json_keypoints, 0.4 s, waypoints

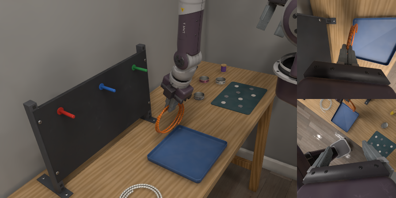R 344 -30 408, 6 43 -90, 94 -33 -9, 94. L 472 264 166, 37 8 -92, -89 -24 -38, 6. Camera -236 680 691, 78 -37 -51, -47 -88 -8
{"right": {"points": [336.3, -81.1, 515.8, 290.4, -10.9, 412.7, 397.6, -48.3, 402.6]}, "left": {"points": [427.4, 255.3, 277.2, 460.7, 261.3, 161.4, 483.7, 267.4, 171.2]}}

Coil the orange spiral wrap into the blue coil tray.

{"right": {"points": [336.1, -81.3, 515.8, 290.3, -11.1, 412.7, 397.5, -48.5, 402.7]}, "left": {"points": [429.7, 254.8, 275.0, 461.0, 260.5, 158.9, 479.4, 264.2, 165.7]}}
